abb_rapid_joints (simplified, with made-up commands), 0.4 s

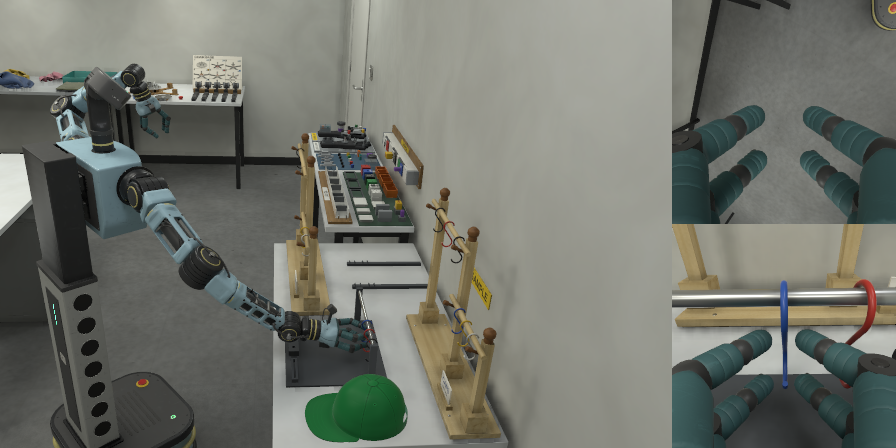R joints -4 62 -23 50 93 28 82, 443 -758 66, 78 -60 -18, -61 -79 0, 15, tips 19 -16 131, 19 16 131, -19 16 131, -19 -16 131. L joints 145 75 -100 124 113 -101 39, 373 268 453, 34 -7 -94, -92 21 -34, 25, tips 18 21 131, 19 -21 131, -19 -21 131, -19 20 131. Torso joints 702. Base. Camera -606 -1681 1060, 64 65 -42, 73 -69 5
T_ROB_R: MoveAbsJ [-4.1,62.0,-22.9,50.0,93.4,28.3,82.0], v10, fine, tool0;
T_ROB_R: g_MoveTo 15.1;
T_ROB_R: Set_thumb [18.8,-15.7,130.9];
T_ROB_R: Set_index [18.6,15.6,131.2];
T_ROB_R: Set_middle [-18.6,15.7,131.4];
T_ROB_R: Set_ring [-18.6,-15.8,130.9];
T_ROB_L: MoveAbsJ [144.6,75.1,-100.5,123.7,113.4,-101.0,39.0], v10, fine, tool0;
T_ROB_L: g_MoveTo 25.2;
T_ROB_L: Set_thumb [18.5,20.5,130.9];
T_ROB_L: Set_index [18.6,-20.9,131.3];
T_ROB_L: Set_middle [-18.6,-20.5,130.8];
T_ROB_L: Set_ring [-18.6,20.2,130.7];
Set_torso [702.0];
Set_base [0.0,0.0,0.0];

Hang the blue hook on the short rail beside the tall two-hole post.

T_ROB_R: MoveAbsJ [-4.7,62.1,-22.6,50.5,93.9,28.5,81.6], v10, fine, tool0;
T_ROB_R: g_MoveTo 4.0;
T_ROB_R: Set_thumb [18.8,-9.5,130.9];
T_ROB_R: Set_index [18.6,9.2,131.2];
T_ROB_R: Set_middle [-18.6,8.4,131.4];
T_ROB_R: Set_ring [-18.6,-9.9,130.9];
T_ROB_L: g_MoveTo 25.6;
T_ROB_L: Set_thumb [18.5,20.3,131.0];
T_ROB_L: Set_index [18.6,-21.0,131.2];
T_ROB_L: Set_middle [-18.6,-20.7,130.8];
T_ROB_L: Set_ring [-18.6,20.0,130.7];
Set_base [0.1,-0.1,0.0];
